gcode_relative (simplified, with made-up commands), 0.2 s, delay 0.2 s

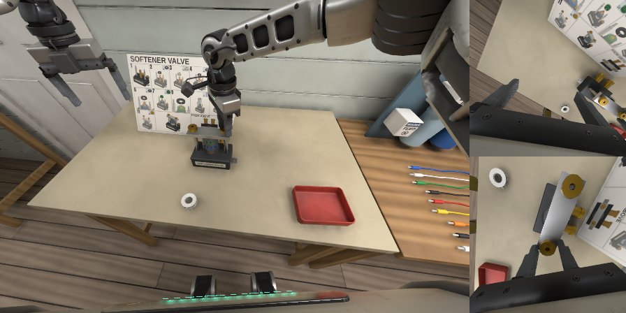R 495 9 160, 0 0 -100, 92 39 0, 38. L 517 330 259, 0 0 -100, 21 -98 0, 110. Base. Head -3 50. Camera 117 -4 476, 64 -3 -77, -5 -100 0

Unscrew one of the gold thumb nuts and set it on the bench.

T1 G91 G1 X-0.1 Y0.2 Z-0.3 A0.1 B0.0 C-4.5 S0.0
